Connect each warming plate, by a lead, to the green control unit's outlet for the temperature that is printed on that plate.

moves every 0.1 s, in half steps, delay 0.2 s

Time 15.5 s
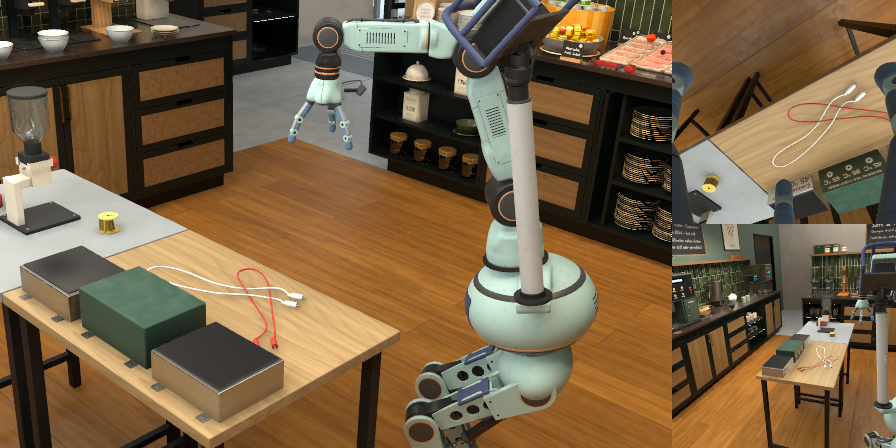C523 R499662759500600500479500402142t500418647i571541647m429541647e588607755

B558467578
B557468577
B556468576
B552470571
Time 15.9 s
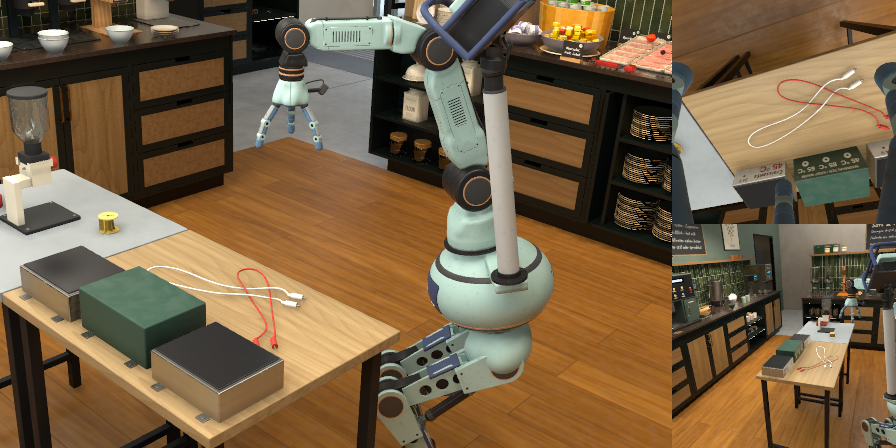C523 R478662751500600500503500400142t500418647i571541647m429541647e565607770

B550471568
B547472564
B544474560
B541475557
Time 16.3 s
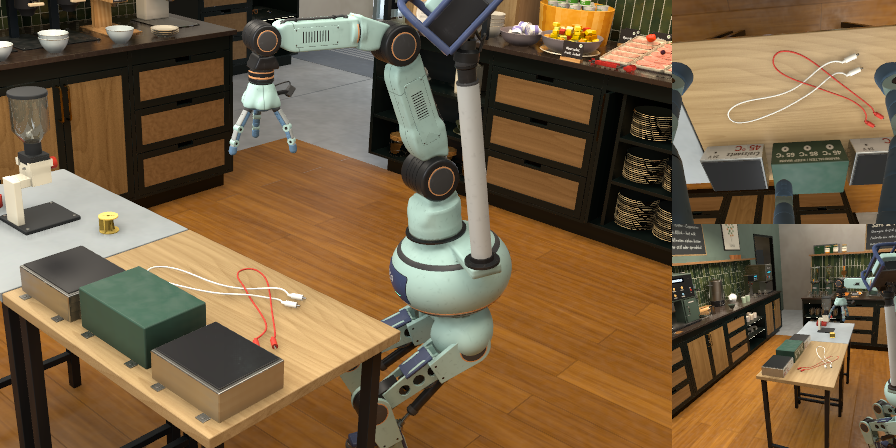C523 R461662740500600500524500403142t500418647i571541647m429541647e542607777

B537477551
B534480546
B530482541
B526484536
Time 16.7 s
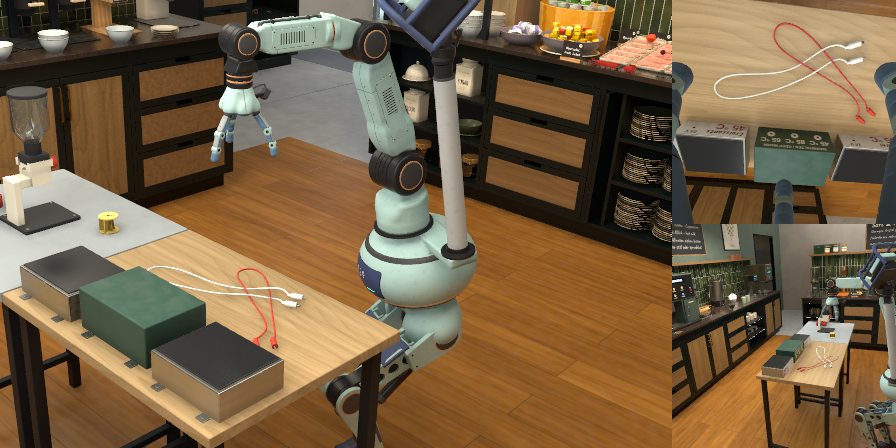C523 R450662729500600500542500409142t500418647i571541647m429541647e520607779

B521486530
B517489524
B513492518
B509494512
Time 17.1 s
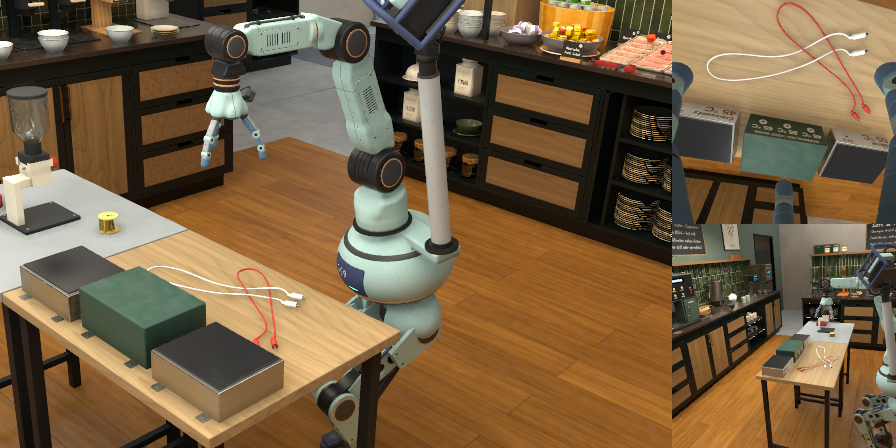C523 R445662722500600500550500413142t500418647i571541647m429541647e511607779

B504497506
hold
hold
hold
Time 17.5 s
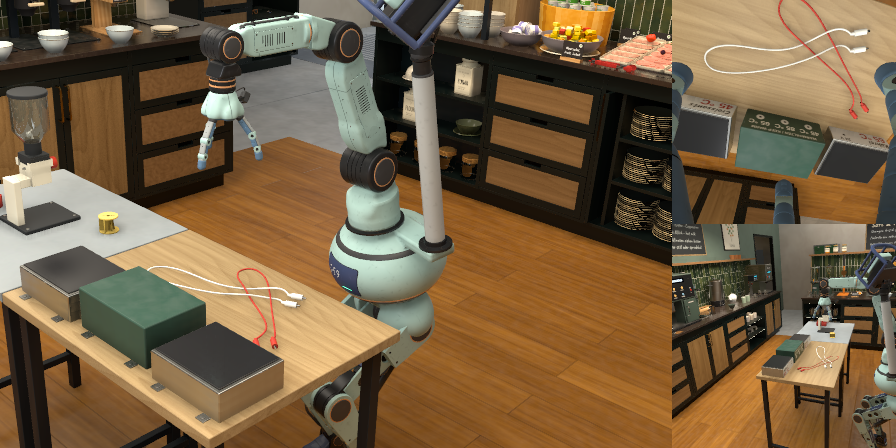C523 R443662720500600500552500415142t500418647i571541647m429541647e507607778

hold
hold
hold
R505508492500504502500t500507500i494497500m506497500
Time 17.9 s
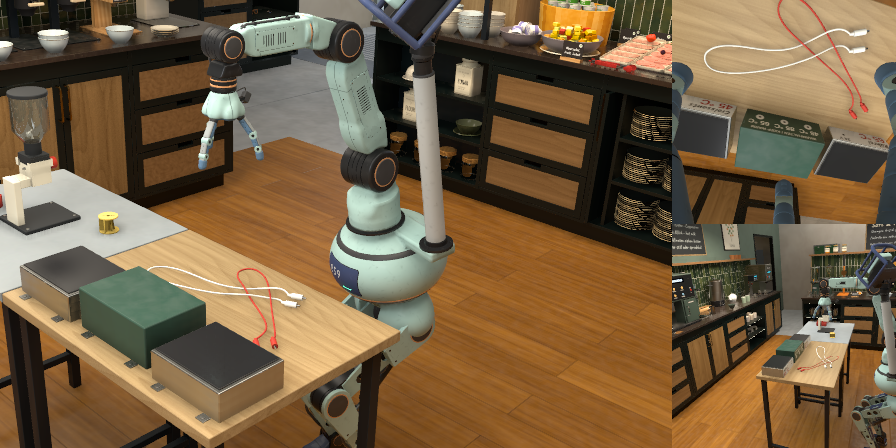C523 R443662720500600500552500415142t500418647i571541647m429541647e507607778

R508518483499508506500t500512500i490494500m510494500
R511526477499514512500t500511500i490494500m510494500
R513532471496520518500t500509499i491495499m509495499
R518540464491526523500t500506500i491495500m509495500
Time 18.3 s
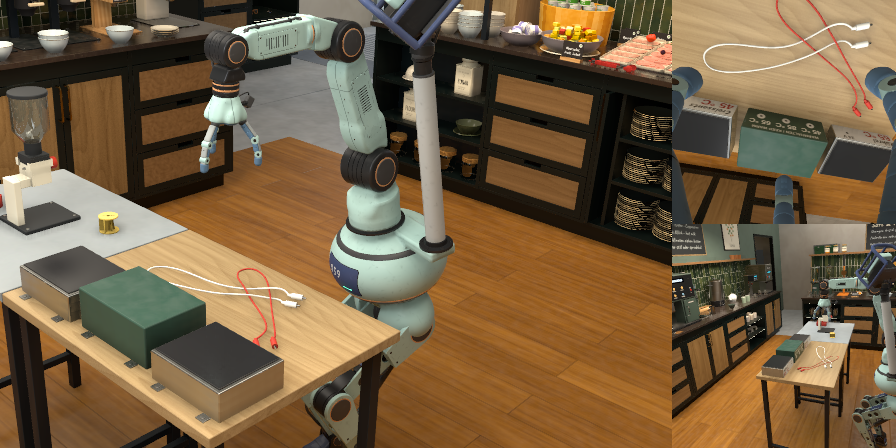C523 R444665717496600500548501412129t500427647i563536647m437536647e507606778

R523548458487530527500t500505500i490495500m510495500
R523556454481534526500t500505500i490494500m510494500
R524560450475534525500t500507500i490494500m510494500
R526560449469532521500t500508500i490494500m510494500
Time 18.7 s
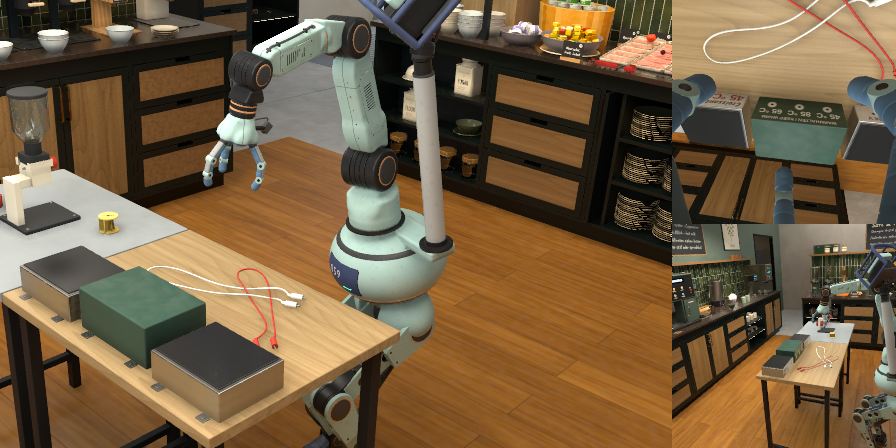C523 R448676707476597494525500403104t500436647i550529647m450529647e513604782

R526562449464530516500t500508500i490494500m510494500
R524562450459528509500t500508500i490494500m510494500
R522564450457526503500t500508500i490494500m510494500
R521566452456526497500t500509500i489494500m511494500
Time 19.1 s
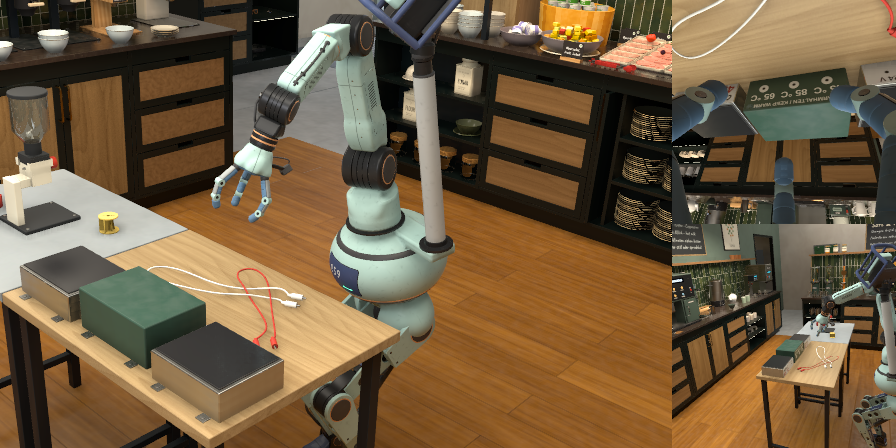C523 R453688697462590480507481402083t500445647i540523647m460523647e514604783

R519566454457524489500t500511500i489494500m511494500
R519564458460522481500t500512500i489494500m511494500
R516562462460522477500t500512500i490494500m510494500
R514562463463520472500t500512500i495497500m505497500
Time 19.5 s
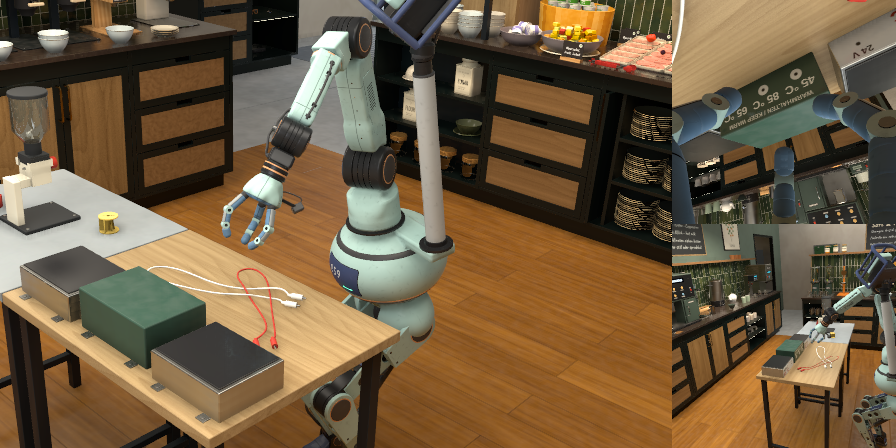C523 R458703685461582458485449415052t500459647i526515647m474515647e512605778

R512560465465518468500t500513500i496498500m504498500
R510558465468518466500t500504500i498498499m502498499
R510556467470518462500t500508497i487493495m513493495
R510550467474516459500t500505500i499500500m501500500
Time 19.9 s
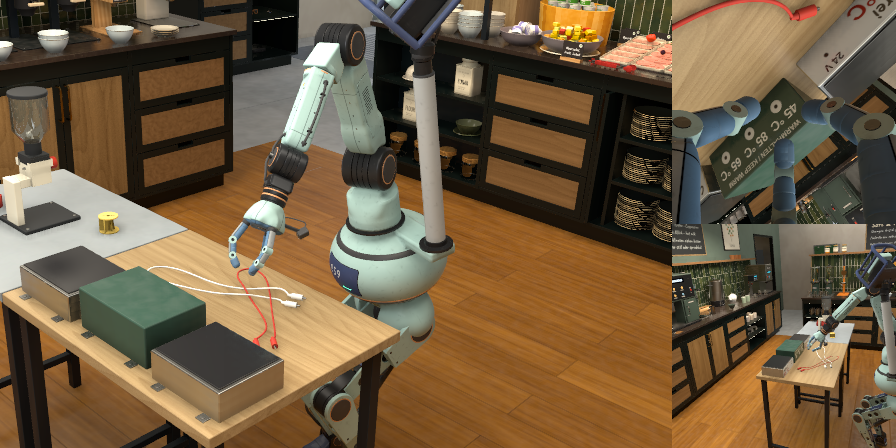C523 R462716676472577442460436434034t500473647i520512647m480512647e507609770

R512550469477514457500t500508498i493496497m507496497
R511550471481514456500t500501501i506503502m494503502
R509546471483512456500
R509542475485510458500
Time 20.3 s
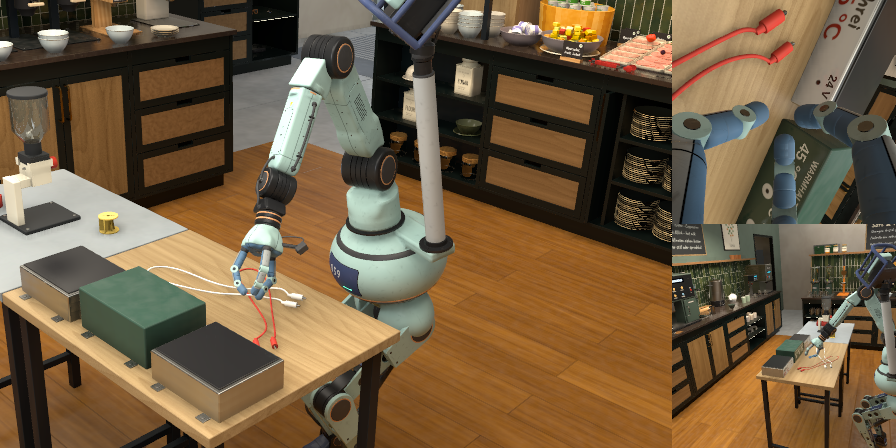C523 R465727669488572432434443452020t500479645i514509645m486509645e499615761

R506536479488508462500
R506528483491506469500
R504522484493504475500
R503516490496504483500
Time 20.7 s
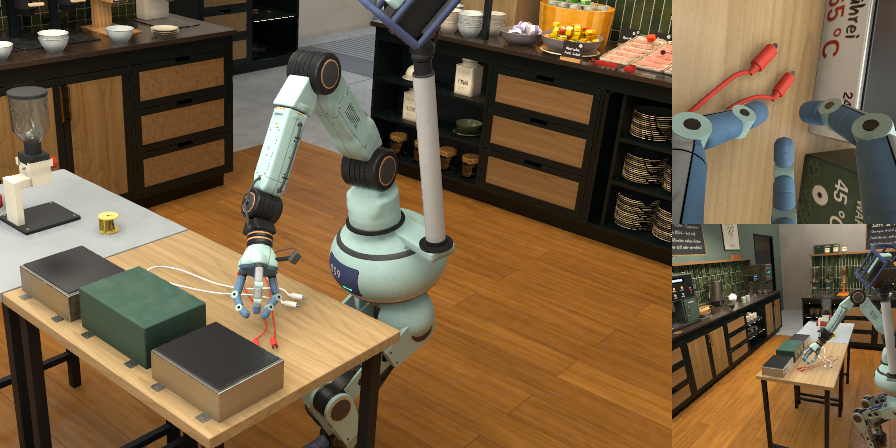C523 R467735664503567426417460461029t500477646i520511646m480511646e492623753

R501512494497502488500
hold
hold
hold
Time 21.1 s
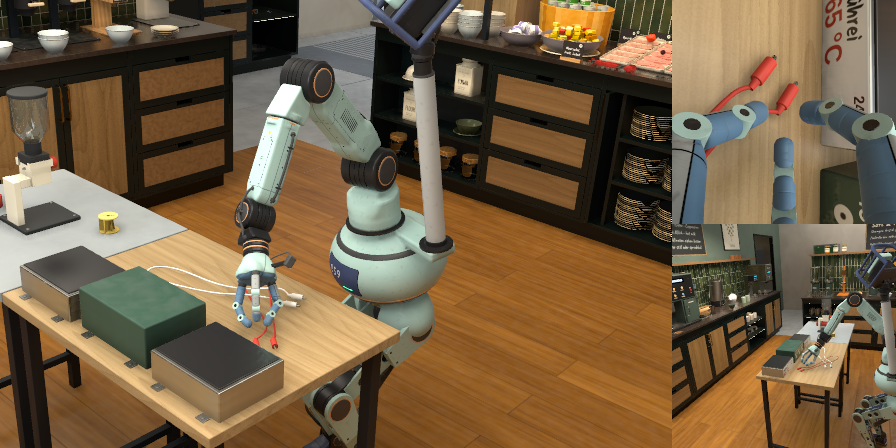C523 R467737662509564424413468463030t500477646i520511646m480511646e490625751

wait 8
R500504486t500502500i497498499m503498499
R499506474500502500500t500510496i487493494m513493494
R498512468t500504499i495497498m506497498
R499516470t500511495i486492493m514492493
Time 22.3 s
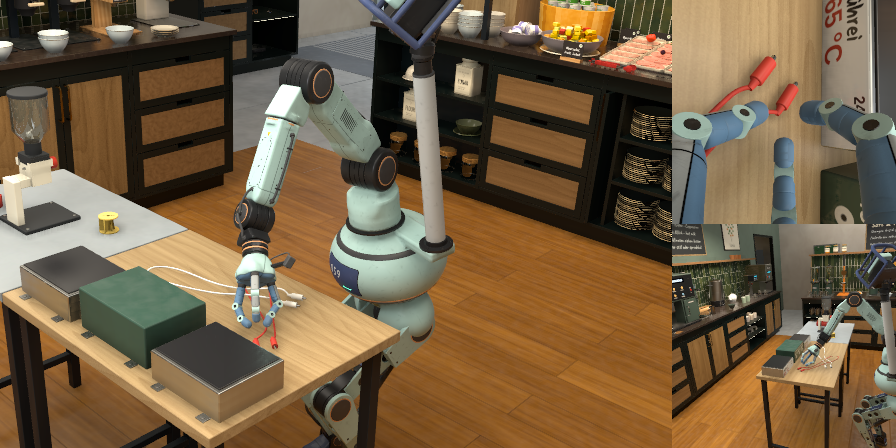C523 R467737661509564424413468463029t500477646i519511646m480511646e489626750

R500518480t500499501i501500501m499500501
R499518490t500506498i493496497m507496497
R500518496t500493504i509505505m491505505
R500514500
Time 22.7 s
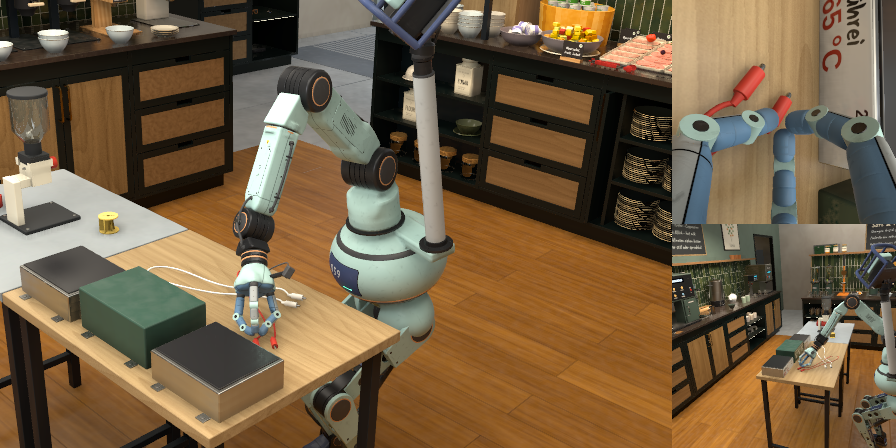C523 R467741655508564424413468463007t500486643i509505642m491505642e488631745

R500510500m491505505
R500508500
Rt500497501m495502502
Rm494502502
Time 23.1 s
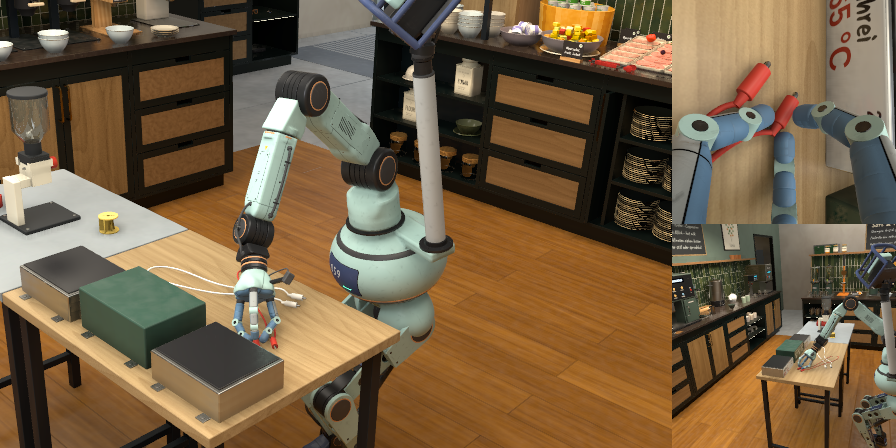C523 R467743655508564424413468464018t500483646i515509646m487508645e487632745

Rt500496501m493502502
Rt500495502m492502502
Rm492502503
R500510500t500494502m491503503
R500512500t500494503m490503504
Rt500493503
Rt500492503m489503504
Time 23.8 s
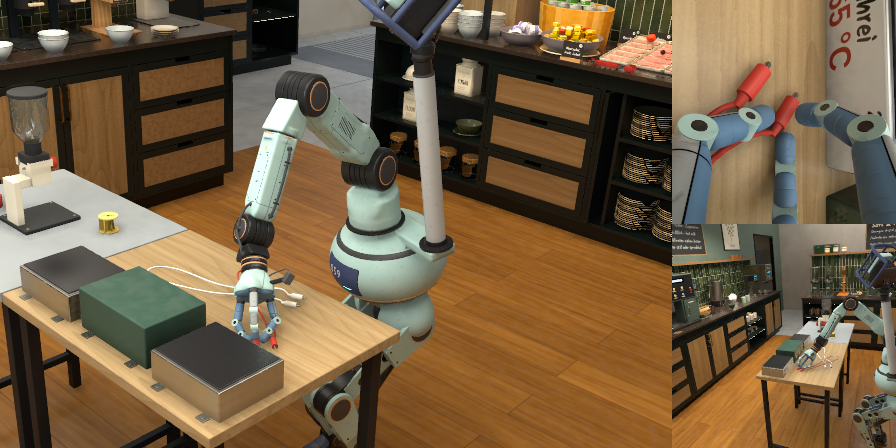C523 R467743655508564423413468464019t500483645i517509646m487509645e487632744

Rm488503504
Rt500491503m487503504
Rt500506501m504495501
Rt500520494m516489491
hold
R498508498t500511496m510492492
Rt500505499m506488494
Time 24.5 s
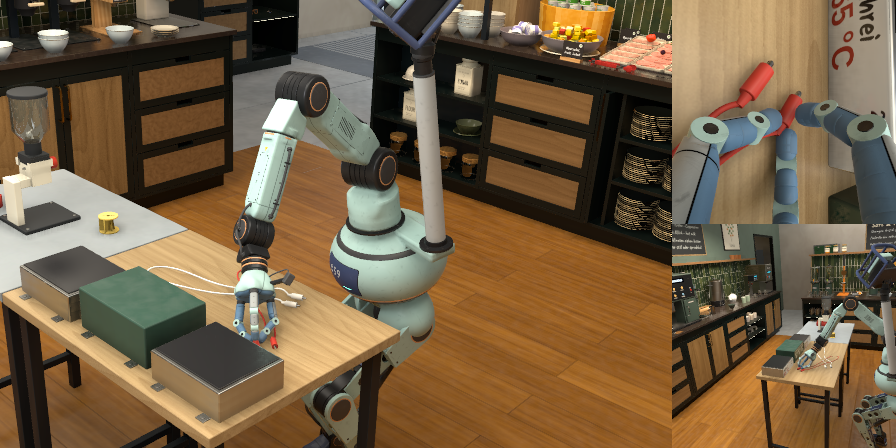C523 R467744655508564424413468464010t500492644i517509646m492509645e487632744

Rt500503499
Rt500503499m505488494
hold
hold
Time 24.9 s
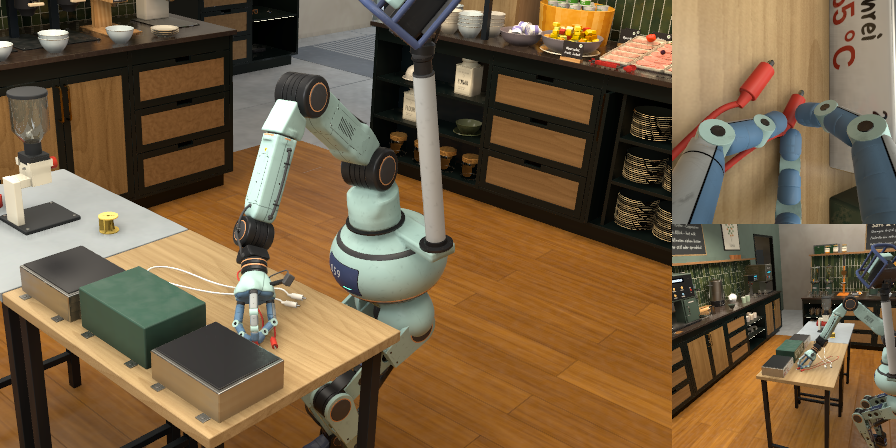C523 R467744655508564424413468464010t500494645i517509646m493511644e487633744

hold
R503494506500502500500
R506482515500504500500
R501470528500512500500t500507497m507489494
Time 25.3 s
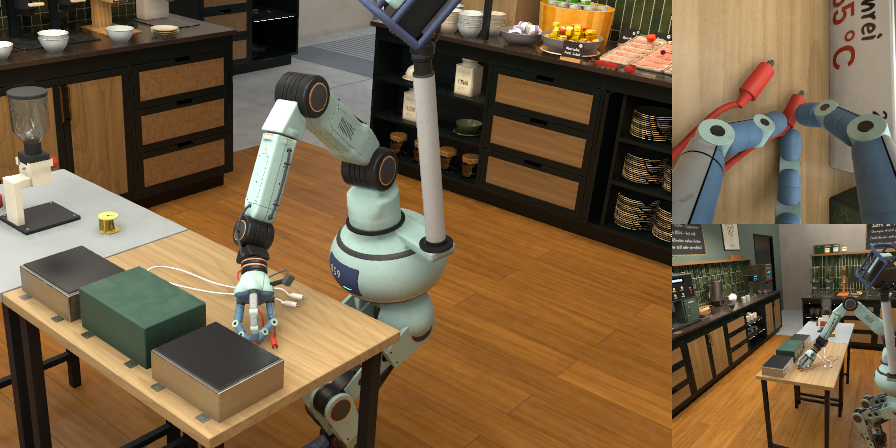C523 R467744655508564424412468464010t500493645i517509646m493510644e487632745

R487468541500520500500t500511496m509490493
R468472551500528500500t500513495m510490493
R453476557500536500500t500514495m510489493
R445480560500538500500t500513494
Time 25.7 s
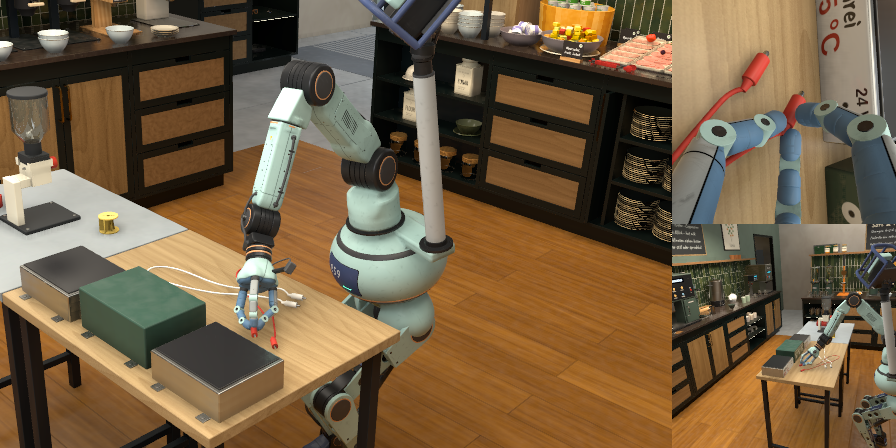C523 R466738662499564423409468474009t500494645i517509646m493511644e490627749

R441484562500538500500t500513494m509486492
R439490560502538500500
R439494558502538500500
R439498558500538500500
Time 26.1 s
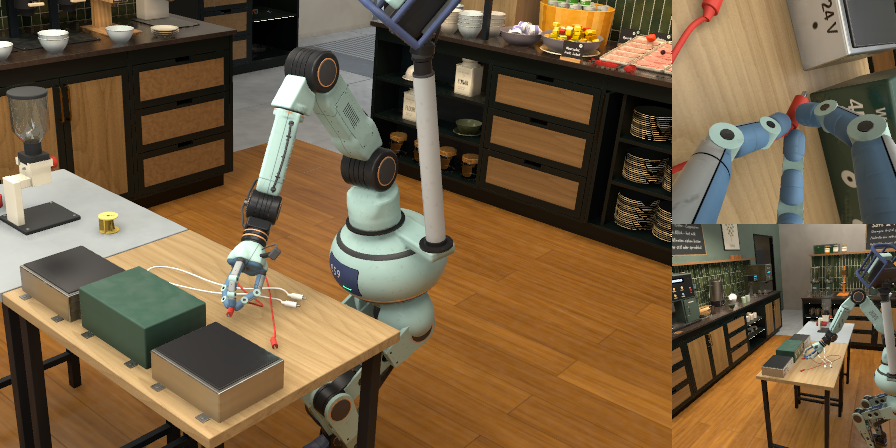C523 R453734675478564426405468501008t500498646i517509646m494514644e492621757

R437498557500538502500
R437504557500538500500
R437506557500538500500
R438508553502536500500
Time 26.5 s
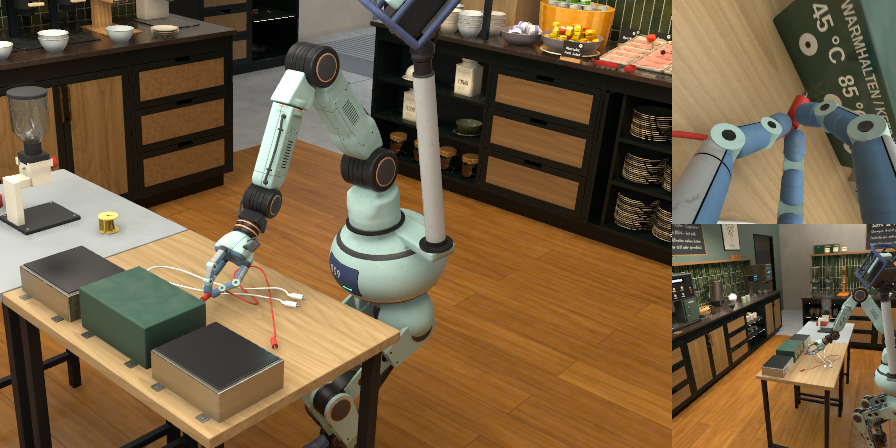C523 R437734690456564436410468530008t500498646i517509646m494514644e492618762

R441510546502534500500
R448510530500530502500
R454510515500524502500
R468508500
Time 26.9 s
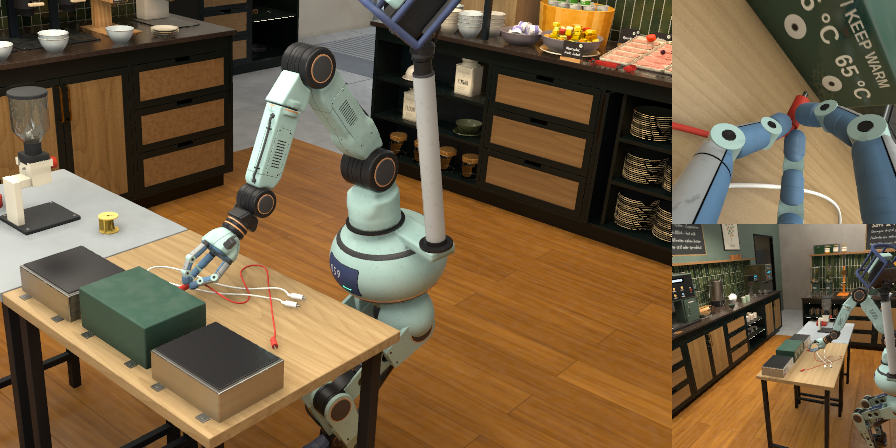C523 R424736700442564449420468551008t500498646i517509646m494514644e489620762

R481506492500506500500
R491502493
R496502496
hold
